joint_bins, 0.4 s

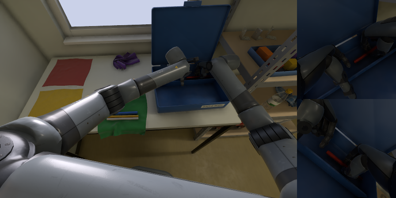R joints 39 29 -29 69 45 -54 2, 722 -197 823, 1 6 -100, 92 38 3, 10, tips 17 33 123, 25 59 125, 6 59 124, -13 42 56. L joints 55 5 -50 56 30 -61 70, 685 -93 835, -14 -35 -93, -97 -13 19, 55, tips 9 28 114, 24 -49 122, 6 -36 73, -12 -33 67. Torso joints 654. Base. Head 10 56. Camera 120 13 1397, 55 10 -83, 17 -99 0

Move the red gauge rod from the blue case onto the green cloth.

126 129 127 137 119 125 137 0 128 128 128 128 128 128 128 128 128 128 128 128 125 133 129 140 125 122 130 144 128 128 128 128 128 128 128 128 128 128 128 128 128 128 128 128 128 128
